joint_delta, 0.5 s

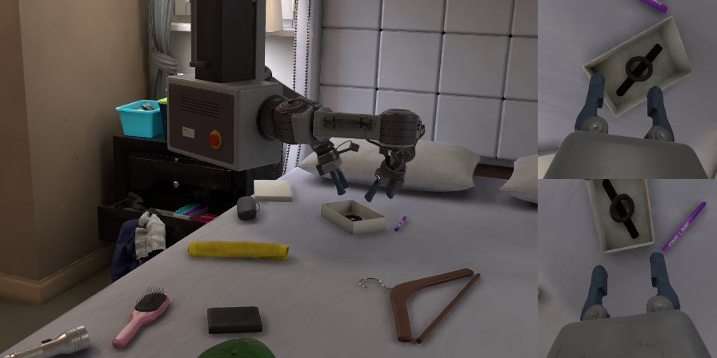R joints 105 76 66 114 56 -17 56, 353 -271 126, 14 47 -87, 96 -28 1, 60. L joints 102 -3 62 88 37 2 122, 397 -102 102, 23 -42 -87, -88 -48 0, 60. Torso joints 399. Base. Camera -1180 -1366 688, 68 68 -27, 71 -70 2

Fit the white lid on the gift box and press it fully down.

R428236542498417588675500 L551762410646422430285500 T499 B500500500
